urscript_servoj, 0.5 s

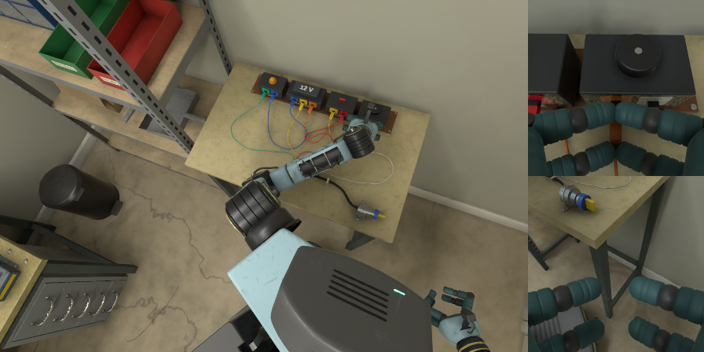R joints -57 63 22 140 94 -35 35, 316 -165 80, 35 74 -57, 91 -42 0, 18, tips 19 -17 109, 19 17 109, -19 17 109, -19 -17 109. L joints 6 23 -12 112 -6 -83 137, 530 317 40, 58 33 -75, 50 -87 0, 0, tips 19 6 109, 19 -7 109, -19 -8 109, -19 8 109. Torso joints 680. Base. Camera 73 74 983, 9 32 -94, 79 -61 -13
servoj([-0.9991, 1.1000, 0.3791, 2.4518, 1.6365, -0.6135, 0.6133]) # right
rq_move(213) # right
set_thumb([0.019, -0.017, 0.109]) # right
set_index([0.019, 0.017, 0.109]) # right
set_middle([-0.019, 0.017, 0.109]) # right
set_ring([-0.019, -0.017, 0.109]) # right
servoj([0.1029, 0.4020, -0.2180, 1.9627, -0.1019, -1.4497, 2.3837]) # left
rq_move(255) # left
set_thumb([0.019, 0.006, 0.109]) # left
set_index([0.019, -0.007, 0.109]) # left
set_middle([-0.019, -0.008, 0.109]) # left
set_ring([-0.019, 0.008, 0.109]) # left
set_torso([0.680])
set_base([0.000, 0.000, 0.0000])

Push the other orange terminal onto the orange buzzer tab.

servoj([-0.9969, 1.1020, 0.3773, 2.4506, 1.6369, -0.6128, 0.6145]) # right
servoj([-0.0377, 0.4158, -0.2831, 1.9999, -0.4255, -1.2102, 2.5657]) # left
set_thumb([0.019, 0.005, 0.108]) # left
set_index([0.019, -0.006, 0.108]) # left
set_middle([-0.019, -0.006, 0.107]) # left
set_ring([-0.019, 0.006, 0.107]) # left
